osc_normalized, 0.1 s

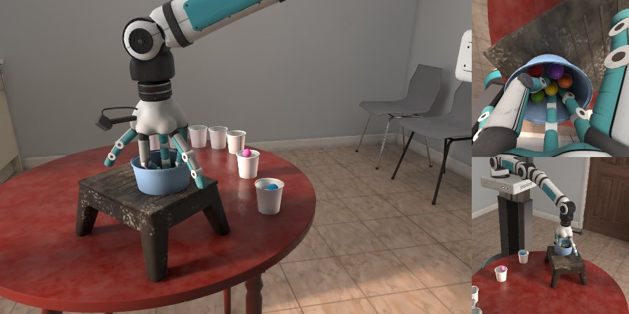R 310 700 153, 5 -3 -100, 78 -62 6, 28, tips 0 -16 146, 112 -36 129, 14 21 155, -12 22 155, -111 -36 130. Camera -364 678 427, 92 -17 -35, -18 -98 -1

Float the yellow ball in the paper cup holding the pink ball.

[0.000, 0.000, 0.000, 0.000, 0.000, 0.000, 0.67, 0.000, 0.000, 0.000, 0.000, 0.000, 0.000, 0.000, 0.000, 0.000, 0.000, 0.000, 0.000, 0.000, 0.000, 0.000]
